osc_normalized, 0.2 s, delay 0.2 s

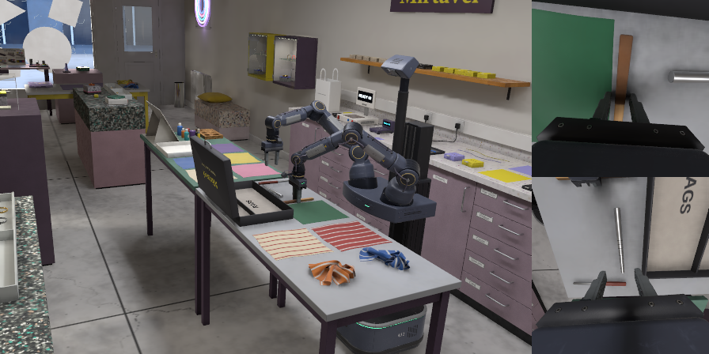R 529 -351 1011, 0 0 -100, 100 5 0, 50. L 478 -145 866, 0 0 -100, 0 -100 0, 32. Base. Camera 1746 2031 1774, -43 -85 -30, -90 43 4

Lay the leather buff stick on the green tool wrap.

[0.000, 0.000, 0.000, 0.000, 0.000, 0.000, 0.09, -0.002, 0.005, 0.000, 0.000, 0.000, 0.000, 0.52, 0.000, 0.000, 0.000]
